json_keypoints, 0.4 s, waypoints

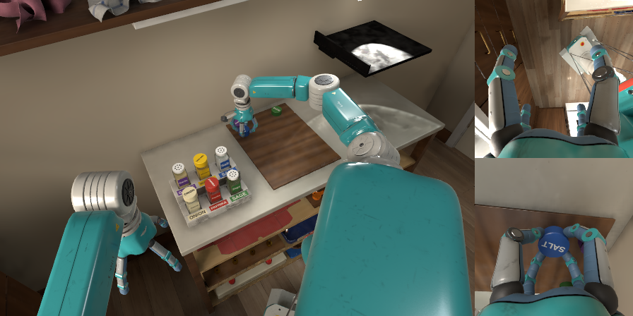R 496 -556 808, 0 -1 -100, 17 -99 1, 40, tips 0 -28 123, 28 0 123, 0 25 122, -25 0 122. L 445 126 1088, 0 0 -100, 0 -100 0, 126, tips 0 73 123, 73 0 123, 0 -73 123, -73 0 123. Base. Camera 153 285 1659, 28 -60 -75, -93 -36 -5
{"right": {"points": [496.7, -554.0, 928.0, 491.2, -526.3, 807.6, 501.1, -585.2, 808.4], "thumb": [0.0, -27.8, 122.6], "index": [27.8, 0.0, 122.6], "middle": [0.0, 25.4, 122.3], "ring": [-25.5, 0.0, 121.9]}, "left": {"points": [445.3, 126.1, 1207.8, 444.9, 53.0, 1087.9, 444.9, 199.1, 1087.8], "thumb": [0.0, 72.7, 123.1], "index": [72.8, 0.0, 123.1], "middle": [0.0, -72.8, 123.1], "ring": [-72.8, 0.0, 123.1]}, "base": [0.0, 0.0, 0.000]}

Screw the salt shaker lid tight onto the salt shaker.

{"right": {"points": [495.0, -486.8, 1009.4, 478.6, -472.1, 889.3, 511.0, -503.3, 889.4], "thumb": [0.0, -5.8, 112.1], "index": [-3.3, 0.0, 106.1], "middle": [0.0, -3.4, 106.6], "ring": [2.5, 0.0, 107.0]}, "left": {"points": [445.0, 126.3, 1207.9, 444.8, 53.2, 1087.9, 444.7, 199.3, 1087.8]}, "base": [0.1, 0.0, 0.000]}
